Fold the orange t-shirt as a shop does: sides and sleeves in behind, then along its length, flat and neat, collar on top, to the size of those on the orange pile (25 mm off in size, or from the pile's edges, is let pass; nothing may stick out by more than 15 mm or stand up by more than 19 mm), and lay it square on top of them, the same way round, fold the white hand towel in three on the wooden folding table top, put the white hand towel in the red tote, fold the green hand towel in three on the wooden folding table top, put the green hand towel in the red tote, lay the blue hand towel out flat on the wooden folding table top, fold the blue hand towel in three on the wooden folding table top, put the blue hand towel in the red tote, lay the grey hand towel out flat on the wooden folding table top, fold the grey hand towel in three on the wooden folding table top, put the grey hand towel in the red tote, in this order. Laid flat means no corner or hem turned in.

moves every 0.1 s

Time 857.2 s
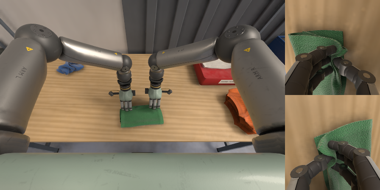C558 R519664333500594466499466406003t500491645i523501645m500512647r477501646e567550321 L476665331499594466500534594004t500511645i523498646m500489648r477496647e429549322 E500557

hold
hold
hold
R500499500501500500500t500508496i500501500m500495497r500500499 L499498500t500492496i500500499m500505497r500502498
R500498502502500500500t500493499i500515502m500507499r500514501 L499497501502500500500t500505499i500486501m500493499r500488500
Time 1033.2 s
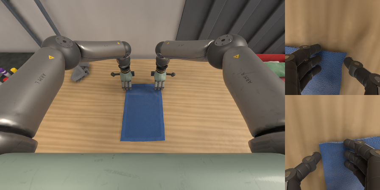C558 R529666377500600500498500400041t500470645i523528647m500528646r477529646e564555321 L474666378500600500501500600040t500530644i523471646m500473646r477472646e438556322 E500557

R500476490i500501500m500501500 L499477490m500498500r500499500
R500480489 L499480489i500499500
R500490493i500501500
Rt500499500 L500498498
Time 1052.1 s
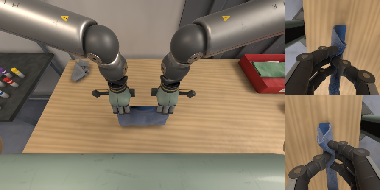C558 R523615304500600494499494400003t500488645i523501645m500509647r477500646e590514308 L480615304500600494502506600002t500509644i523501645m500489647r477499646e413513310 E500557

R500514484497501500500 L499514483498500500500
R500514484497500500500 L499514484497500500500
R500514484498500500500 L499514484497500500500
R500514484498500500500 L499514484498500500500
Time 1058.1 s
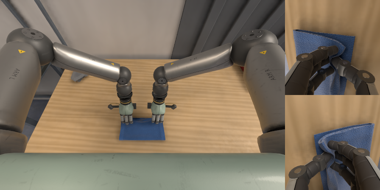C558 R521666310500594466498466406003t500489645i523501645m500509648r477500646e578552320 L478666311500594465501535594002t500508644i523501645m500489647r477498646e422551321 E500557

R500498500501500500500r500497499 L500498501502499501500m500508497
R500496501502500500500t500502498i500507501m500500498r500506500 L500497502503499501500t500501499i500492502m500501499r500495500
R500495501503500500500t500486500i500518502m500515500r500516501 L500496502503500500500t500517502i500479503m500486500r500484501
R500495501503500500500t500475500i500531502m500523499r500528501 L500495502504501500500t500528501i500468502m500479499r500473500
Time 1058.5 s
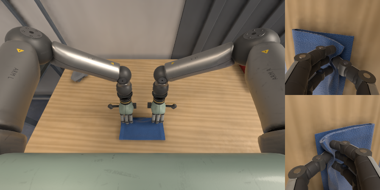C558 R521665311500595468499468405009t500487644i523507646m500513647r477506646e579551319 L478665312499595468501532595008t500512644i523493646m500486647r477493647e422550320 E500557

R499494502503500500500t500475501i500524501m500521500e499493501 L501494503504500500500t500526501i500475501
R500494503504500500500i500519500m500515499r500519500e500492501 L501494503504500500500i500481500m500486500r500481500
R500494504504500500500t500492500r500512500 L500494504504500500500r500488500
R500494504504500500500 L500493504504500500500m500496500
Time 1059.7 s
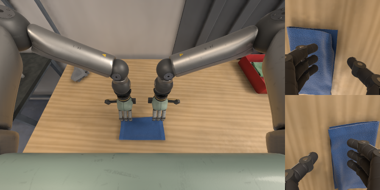C558 R521650316500600493499493400056t500463645i523535647m500536646r477536646e583538318 L478650317499600494501506600055t500537645i523464647m500464647r477465647e418536319 E500557

R500479495506500499500e500482497 L500479494506500500500
R500483494504500499500 L500483493504500500500
R499490495502500500500 L500490496502500500500
R500496498
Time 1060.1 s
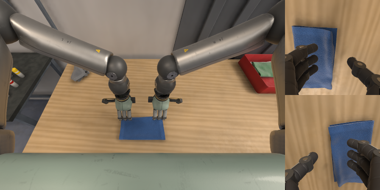C558 R521643315500600500499500400056t500463645i523535647m500536646r477536646e583531317 L479643316500600500501500600055t500537645i523464647m500464647r477465647e417531318 E500557

hold
hold
hold
hold
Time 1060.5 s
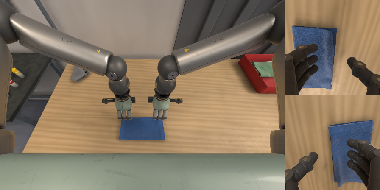C558 R522643315500600500499500400056t500463645i523535647m500536646r477536646e583531316 L478643316500600500501500600055t500537645i523464647m500464647r477465647e417531317 E500557

R499499498
L500499499
R499500499
hold
hold
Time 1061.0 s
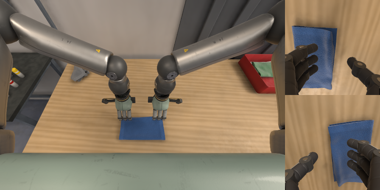C558 R521643315500600500499500400056t500463645i523535647m500536646r477536646e583531317 L478643316500600500501500600055t500537645i523464647m500464647r477465647e417531317 E500557

hold
R501505500 L499505500
R502511502 L498511501
R503516504 L498515501
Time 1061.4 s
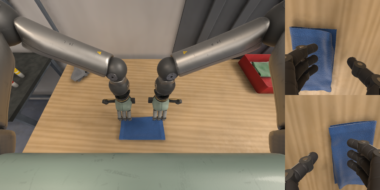C558 R522646316500600499499499400056t500463645i523535647m500536646r477536646e583533317 L478646316499600500501500600055t500537645i523464647m500464647r477465647e417533318 E500557

R503519505 L498517502
R503520505501500500500 L497519503e502512503
R503521506 L497520503e503512503
R503521506 L498520503
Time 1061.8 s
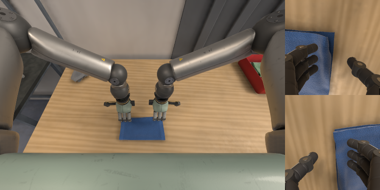C558 R523655318500600500499500400056t500463645i523536647m500536646r477536646e582540318 L477654318500600500501500600055t500537645i523464647m500464647r477465647e418539319 E500557

R503521506 L497520503
R502518506 L498519505
R502516506 L499517507
R501514505 L499515506e497518500
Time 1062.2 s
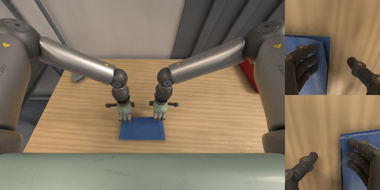C558 R524663321500600500499500400056t500463645i523536647m500536646r477536646e582546319 L476663320499600500501500600055t500537645i523464647m500464647r477465647e419545320 E500557

R501511504e496507501 L499512505e494519500
R500506502 L499507502e496512499
Li500500499
hold
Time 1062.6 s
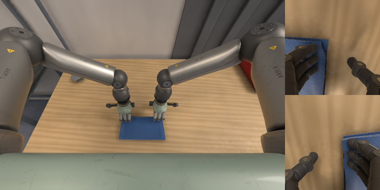C558 R524666323500600500499500400056t500463645i523536647m500536646r477536646e581547319 L476666322500600500501500600055t500537645i523464647m500464647r477465647e417550319 E500557

hold
hold
Li500501500
R500499500
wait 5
R500500499 L500500500
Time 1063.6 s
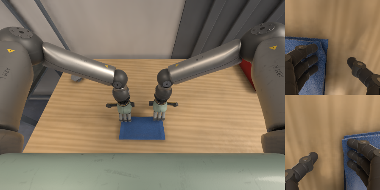C558 R524666323500600500499500400056t500463645i523536647m500536646r477536646e581547319 L476666322499600500501500600055t500537645i523464646m500464647r477465647e417550319 E500557

hold
R500501499 L500501499i500501501
hold
R500501499
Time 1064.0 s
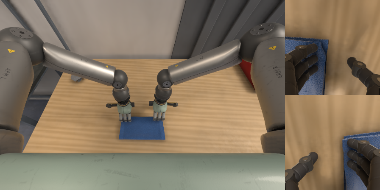C558 R524667323500600500499500400056t500463645i523536647m500536646r477536646e581547319 L476666322499600500501500600055t500537645i523464647m500464647r477465647e417550319 E500557

hold
Rr500500501
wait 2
R500491498 L501491498501501499500i500502500
R499482497 L501483497i500502499
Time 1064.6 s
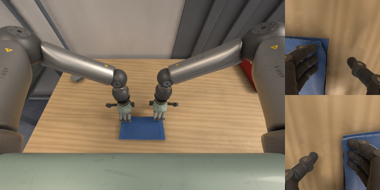C558 R524664323500600500499500400056t500463645i523536647m500536646r477536647e581547319 L476664322500600501502499600055t500537645i523465647m500464647r477465647e417549319 E500557

R499478495501500500500 L501479495i500501499
R498478492502500500500 L502478492502500500500i500499500
R497481488507500500500 L503481489507500500500
R496485483512500500500 L504486485512500500500
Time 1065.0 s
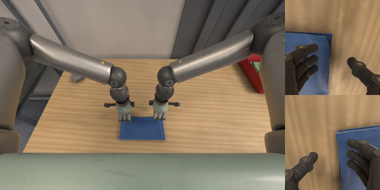C558 R523657320500600505499505400056t500463645i523536647m500536646r477536647e582541318 L477656319501600505502495600055t500537645i523465647m500464647r477465647e415544319 E500557

R496489479514501500500 L504490481514500500500
R496492478515501499500 L504492480515500500500
R496494478515500499500e464500507 L503494480515500500500
R496495480514500500500e458501506 L503495482514500500500
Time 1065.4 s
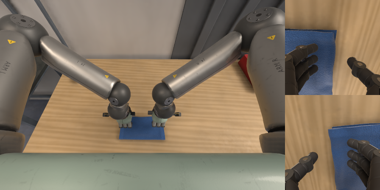C558 R521653312501596527498527404056t500463645i523536647m500536646r477536647e572540321 L478653312501596527502473596055t500537645i523465647m500464647r477465647e424543321 E500557

R496496482511500500500e458503504 L503495487510500500500
R497496485508500500500e464503502 L502497492506500500500
R498497492 L501498496
R499499497502500500500
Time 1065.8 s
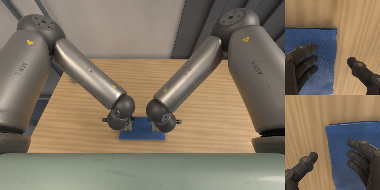C558 R520652307500592539498539408056t500463645i523536647m500536646r477536647e558541322 L479652309501593537502463593055t500537645i523465647m500464647r477465647e435544323 E500557

hold
hold
hold
L500499500
R500499500 B499500500
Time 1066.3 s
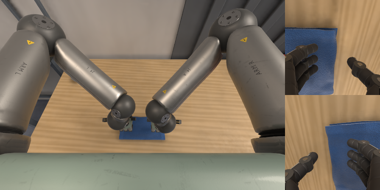C558 R520652307500592539498539408056t500463645i523536647m500536646r477536647e557541322 L479652309501593537502463593055t500537645i523465647m500464647r477465647e434544322 E500557

R500499501 L500499501 B498500500
R500499501 L501499501 B497500500
R500499501 L501499501 B497500500
R500499503 L500500502 B496500500
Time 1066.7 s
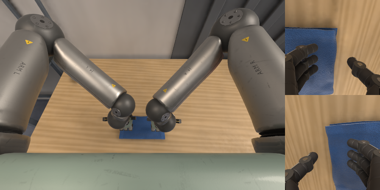C558 R520652308500592539498539408056t500463645i523536647m500536646r477536647e558541322 L480652309501593537502463593055t500537645i523465647m500464647r477465647e434544322 E500557

R500500504 L500500504 B496500500
R500500504 L500499504 B495500500
R501499504 L500499505 B494500500
R500499505 L500499506 B493500500
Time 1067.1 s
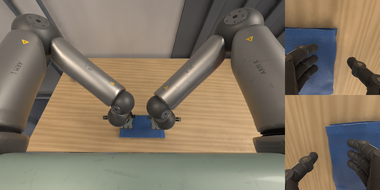C558 R520652310500592539498539408056t500463645i523536647m500536646r477536647e560540321 L479652312501593537502463593055t500537645i523465647m500464647r477465647e431543322 E500557

R500499506 L501499505e495497499 B493500500
R500499507 L501499506e495497499 B493500500
R500499507 L500500507e493499499 B492500500
R500499508 L500500509e492500499 B491500500
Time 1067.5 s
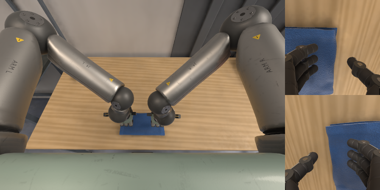C558 R520651313500592539498539408056t500463645i523536647m500536646r477536647e564539321 L480651315501593537502463593055t500537645i523465647m500464647r477465647e429542322 E500557

R500500508 L500499508e492500499 B490501500
R500500509 L501499508e490498498 B490501500
R500499509 L500499509 B489500500
R500499511 L499499511 B489500500
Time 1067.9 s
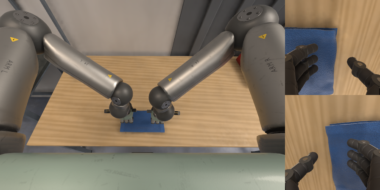C558 R520651318500592539498539408056t500463645i523536647m500536646r477536647e567539321 L480651319501593537502463593055t500537645i523465647m500464647r477465647e427541321 E500557

R501499511 L501499511 B489500500
R500499511 L501500511 B488500500
R500499512 L500500512 B487500500
R500499512 L500499512 B487500500
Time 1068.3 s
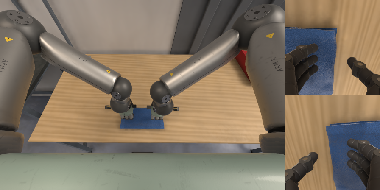C558 R520651323500592539498539408056t500463645i523536647m500536646r477536647e571538320 L480651325501593537502463593055t500537645i523465647m500464647r477465647e424541320 E500557

R500499512 L500498512 B486500500
R500499514 L500499513 B485500500
R500499513 L500499513 B486500500
R500499514 L501499514 B486500500
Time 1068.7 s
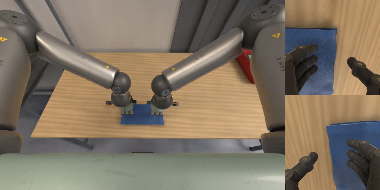C558 R520651329500592539498539408056t500463645i523536647m500536646r477536647e574538319 L480651330501593537502463593055t500537645i523465647m500464647r477465647e421541319 E500557

R501500515e504497499 L501500515 B485500500
R501500515e503497499 L500500515 B484501500
R500499514e505500499 L500499514 B484501500
R499498514 L500498515 B484500500
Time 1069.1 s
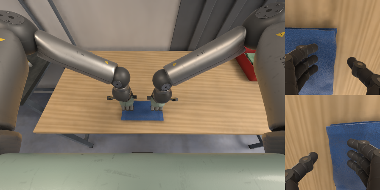C558 R520651335501592539498539408056t500463645i523536647m500536646r477536647e575537318 L480652337501593537502463593055t500537645i523465647m500464647r477465647e420541319 E500557

R500499516 L500499516 B483500501
R501500516 L501500516 B483500500
R500499515 L501499515 B483500500
R500499516 L500499516e501498500 B483500500
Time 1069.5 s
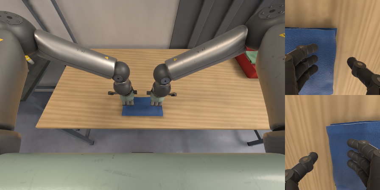C558 R520651343500592539498539408056t500463645i523536647m500536646r477536647e577537319 L480651345501593537502463593055t500537645i523465647m500464647r477465647e419541319 E500557

R500499516 L500499516 B483500500
R500499517 L500499517 B483500500
R500499516 L500499516 B483500500
R500499517 L500500516 B483501500
